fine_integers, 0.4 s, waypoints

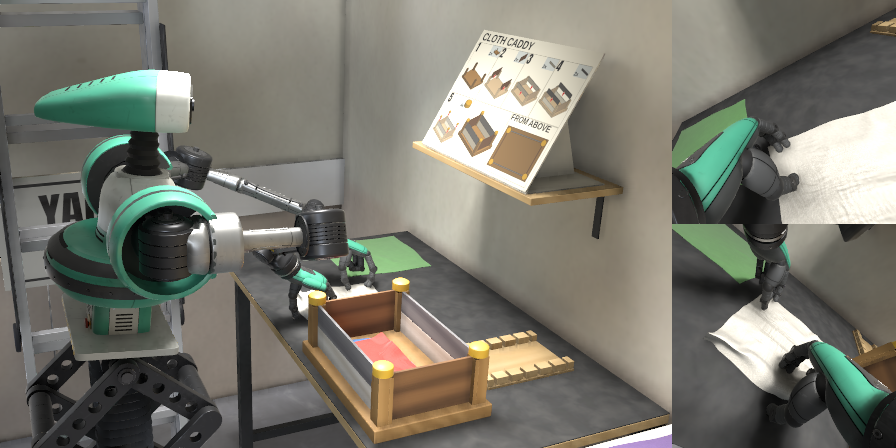R 440 128 815, 3 5 -100, 100 0 3, 56, tips 15 10 124, 24 81 126, 6 81 125, -10 40 66, -21 39 60. L 613 231 817, 1 -24 -97, -100 0 -1, 40, tips 15 -19 124, 24 -74 125, 7 -74 125, -10 -40 66, -21 -39 60. Base. Camera -191 -1497 1660, 37 87 -34, 92 -39 2
44033,12780,81510,-22170,-22081,-842,5586,1478,1000,12419,2377,8095,12552,635,8077,12512,-1009,4005,6578,-2097,3886,5983,61300,23076,81701,20912,-20988,2692,4043,1516,-1892,12411,2357,-7422,12535,658,-7448,12547,-956,-4019,6630,-2147,-3916,5969,0,0,0

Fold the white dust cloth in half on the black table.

44729,12704,81345,-22135,-22020,-731,4152,1475,1744,12427,2377,7327,12554,647,7290,12495,-1013,4007,6549,-2106,3891,5952,61350,23126,81225,20872,-20935,2584,4393,1520,-1882,12409,2376,-7414,12553,566,-8048,12726,-963,-3954,6639,-2117,-3842,5971,-1,-10,-3
